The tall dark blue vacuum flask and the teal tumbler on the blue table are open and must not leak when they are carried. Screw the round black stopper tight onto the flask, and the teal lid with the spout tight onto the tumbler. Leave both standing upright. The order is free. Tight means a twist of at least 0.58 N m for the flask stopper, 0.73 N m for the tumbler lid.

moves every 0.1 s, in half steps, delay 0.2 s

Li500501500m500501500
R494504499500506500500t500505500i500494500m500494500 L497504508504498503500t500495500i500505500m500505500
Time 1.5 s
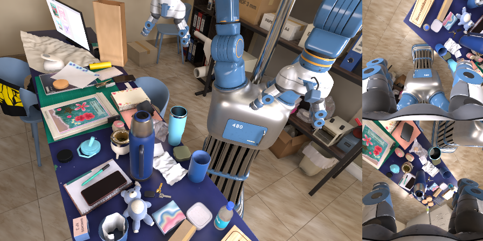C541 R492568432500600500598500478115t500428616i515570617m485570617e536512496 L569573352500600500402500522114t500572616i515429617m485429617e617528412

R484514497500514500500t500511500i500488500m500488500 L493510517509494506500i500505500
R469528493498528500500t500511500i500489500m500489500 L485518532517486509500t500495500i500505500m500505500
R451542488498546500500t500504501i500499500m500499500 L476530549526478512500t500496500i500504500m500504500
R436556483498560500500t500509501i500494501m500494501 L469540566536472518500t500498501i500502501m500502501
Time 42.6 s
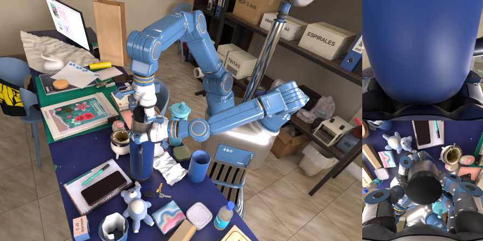C541 R480615387500600500454500589048t500464615i521533617m489537617e513567457 L474634389403520516484500401048t500536616i515457617m486473617e597597401

hold
Ri486488496m494482495
hold
R496502501498508500500 Li501515497m500511496
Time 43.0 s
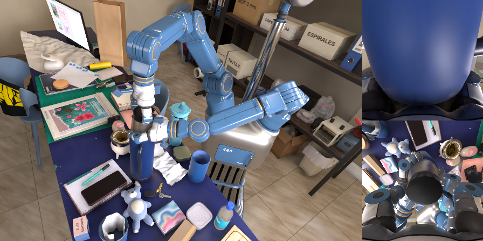C541 R480615387500600501466500594048t500465615i522533616m489537617e513567457 L474634389404520517483500401048t500536616i515457616m485474616e596597402

hold
Ri485488496
Rt500514496i490490497m496486497 Lt500487496i501512498m500509497
R496500499500502500500t500505499i498497499m499495499 Lt500495499i500504500m500503499
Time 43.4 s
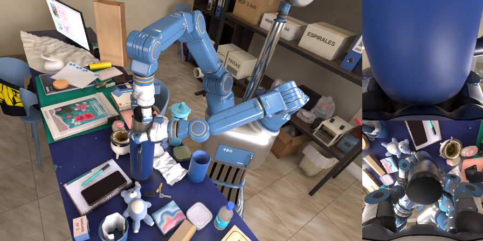C541 R480615388500600500466500594048t500465615i521533617m488537617e513567457 L474634390404520517483500402048t500536616i515457616m485474616e596597402

R496498499500496500500t500499500i500501500m500501500 Lt500501500i500499500m500499500
R498498500t500499500i500501500 Lt500501500
Rt500498500i500502500m500501500 Lt500501500i500499500m500499500
Rt500498500i500502500m500502500 Lt500501499i500499500m500498499
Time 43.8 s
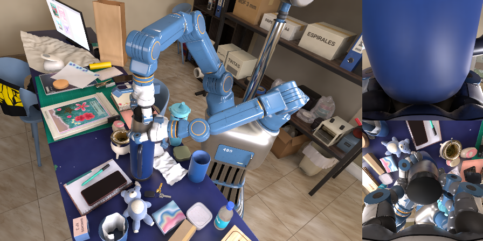C541 R480615387500600500463500593051t500463616i522535617m488539617e513568457 L474634389403521516484500401052t500538616i514455616m485472617e597597402

Rt500494500i498507500m500505500 Lt500505499i501495500m501493499
Rt500487500i496512501m498512500 Lt500512499i501489501m501481500
R500498500i495512501m498510500 Lt500519499i501483500m500474500
R500488500t500492500i496509500m498506500 Lt500519499i501482500m500472499
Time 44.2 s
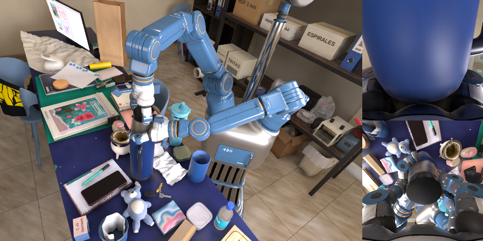C541 R480615387500600500465500594058t500459616i521538617m488542617e513568457 L475635389403521514486500401059t500542616i514452616m485467616e597597401

R500476502t500497500i497505500 Lt500516500i500486501m500477500
R503458505m499500500 Lt500516500m500481500
R509442510 Li500496500
R515428519 Li500498500
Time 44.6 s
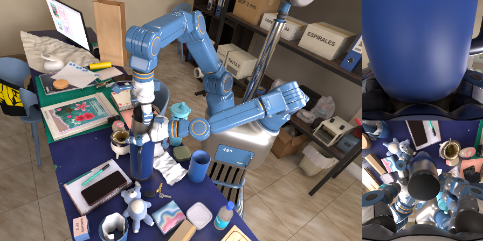C541 R480611388500600500465500594076t500450616i516548617m486549617e513568457 L475635389403521513486500401104t500562616i515433618m485438618e597597401

R522422526 L502498500t500503500
R524428528 L510496500
R524442528 L525492498
R518460523 L546486493
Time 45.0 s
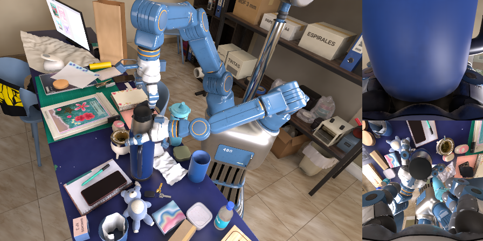C541 R484596392500600500465500594077t500450616i516549618m485549617e516565458 L475634389403521513486500401114t500572616i515429617m485429617e597596401

R514474514 L562478492
R507486507500500500500 L577468490
L585464490
L581464491
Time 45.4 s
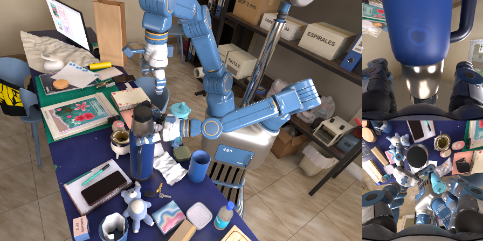C541 R487588396500600500465500594077t500450616i516549618m485549617e518563460 L486631387403521513486500401114t500572616i515429618m485429617e606591398

L568466495
L547474496
L531484497
hold
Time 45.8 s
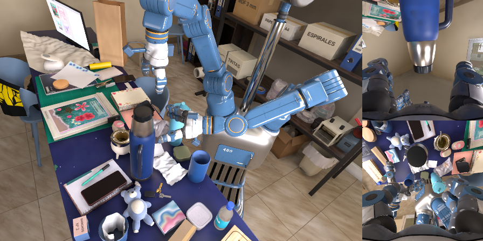C541 R487587396500600500465500594077t500450616i516549618m485549617e518563460 L502623385403521513487500401114t500572616i515429618m485430617e621582399

L504498501
hold
hold
hold
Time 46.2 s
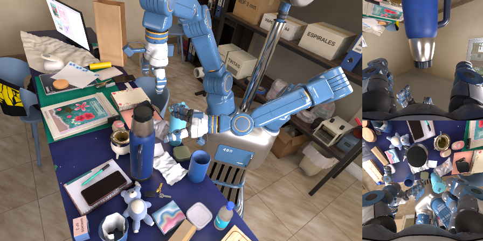C541 R487588396500600500465500594077t500450616i516549618m485549617e518563460 L505622385403521513486500401114t500572616i515429618m485430617e625579400

hold
hold
hold
hold
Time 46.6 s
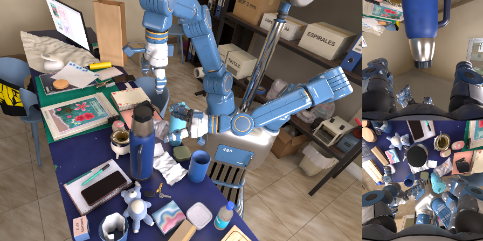C541 R487588396500600500465500594077t500450616i516549618m485549617e518563460 L505622385403521514486500401114t500572616i515429618m485430617e625579400

hold
hold
hold
hold
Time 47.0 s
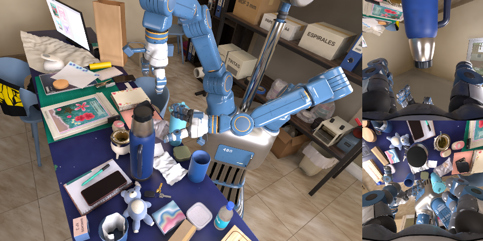C541 R487588396500600500465500594077t500450616i516549618m485549617e518563460 L505622385403521514486500401114t500572616i515429618m485430617e625579400

done
